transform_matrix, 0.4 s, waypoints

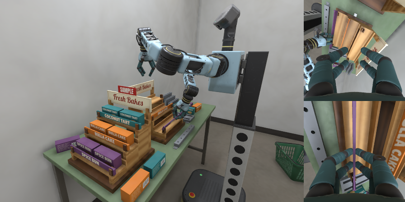R 300 121 94, 42 0 -91, 91 1 42, 0, tips 19 -8 130, 19 8 130, -19 8 130, -19 -9 130. L 443 280 408, 9 -22 -97, 93 38 0, 28, tips 19 22 131, 19 -22 131, -19 -22 131, -19 22 131. Base. Camera -95 1050 532, 52 -80 -31, -84 -55 0
right matrix: -0.008 0.909 0.416 0.300 1.000 0.008 0.003 0.121 0.000 0.416 -0.909 0.094; gripper: 0.000; thumb: 0.019 -0.008 0.130; index: 0.019 0.008 0.130; middle: -0.019 0.008 0.130; ring: -0.019 -0.009 0.130
left matrix: -0.365 0.927 0.091 0.443 0.899 0.376 -0.223 0.280 -0.241 0.000 -0.971 0.408; gripper: 0.028; thumb: 0.019 0.022 0.131; index: 0.019 -0.022 0.131; middle: -0.019 -0.022 0.131; ring: -0.019 0.022 0.131
base: 0.000 0.000 0.000

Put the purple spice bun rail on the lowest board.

right matrix: -0.008 0.946 0.325 0.299 1.000 0.007 0.004 0.121 0.002 0.325 -0.946 0.092; thumb: 0.019 0.006 0.123; index: 0.019 -0.013 0.119; middle: -0.019 -0.011 0.120; ring: -0.019 0.011 0.119
left matrix: -0.365 0.927 0.091 0.444 0.899 0.376 -0.223 0.280 -0.241 0.000 -0.971 0.408; gripper: 0.027
